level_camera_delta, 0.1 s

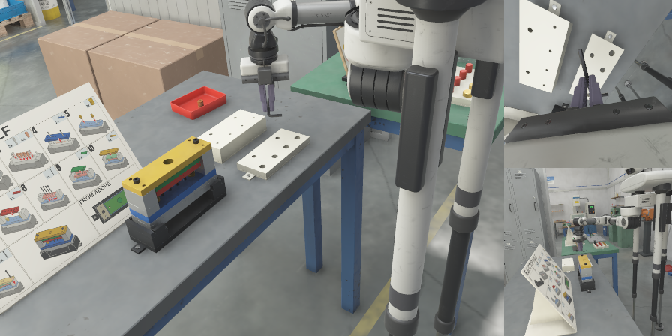R -17 572 1115, 0 100 0, 100 0 -3, 6. Base. Camera 698, -6 56 83, 99 10 0

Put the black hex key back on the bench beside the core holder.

R532516544500446500494 B500500500
